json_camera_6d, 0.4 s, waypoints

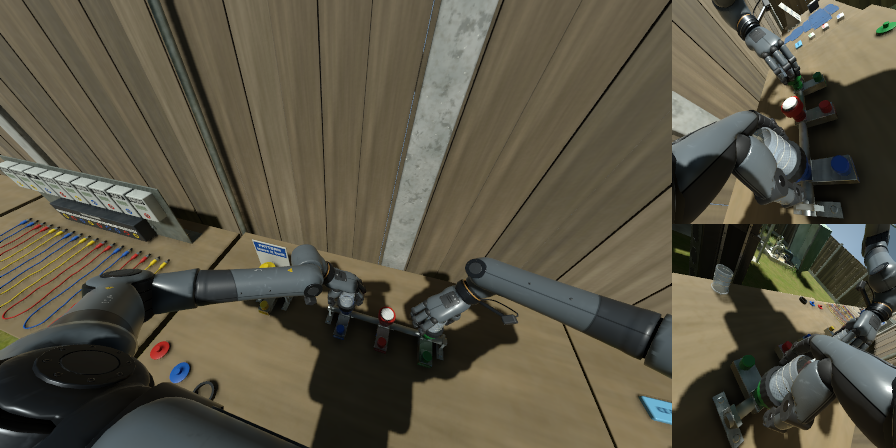R 284 293 651, 0 72 70, -98 14 -14, 66, tips 17 5 124, 27 87 124, 6 88 125, -16 88 121. L 29 242 707, 0 74 67, -99 9 -9, 66, tips 17 -5 124, 27 -88 125, 6 -88 125, -16 -88 121. Base. Camera 777, 0 -73 -68
{"right": {"position": [0.284, 0.293, 0.651], "rotation": [0.203, 0.684, -0.701, -0.979, 0.144, -0.142], "gripper": 0.066, "thumb": [0.017, 0.005, 0.124], "index": [0.027, 0.087, 0.124], "middle": [0.006, 0.088, 0.125], "ring": [-0.016, 0.088, 0.121]}, "left": {"position": [0.029, 0.242, 0.707], "rotation": [0.126, 0.667, -0.734, -0.992, 0.087, -0.091], "gripper": 0.066, "thumb": [0.017, -0.005, 0.124], "index": [0.027, -0.088, 0.125], "middle": [0.006, -0.088, 0.125], "ring": [-0.016, -0.088, 0.121]}, "base": [0.000, 0.000, 0.000]}

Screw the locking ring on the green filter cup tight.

{"right": {"position": [0.284, 0.292, 0.651], "rotation": [0.855, 0.357, -0.377, -0.519, 0.597, -0.612], "gripper": 0.066, "thumb": [0.017, 0.005, 0.124], "index": [0.027, 0.088, 0.124], "middle": [0.006, 0.089, 0.125], "ring": [-0.016, 0.088, 0.121]}, "left": {"position": [0.032, 0.245, 0.707], "rotation": [0.799, 0.403, -0.446, -0.601, 0.545, -0.585], "gripper": 0.066, "thumb": [0.018, -0.005, 0.124], "index": [0.027, -0.088, 0.125], "middle": [0.006, -0.088, 0.125], "ring": [-0.016, -0.088, 0.121]}, "base": [0.000, 0.000, 0.000]}
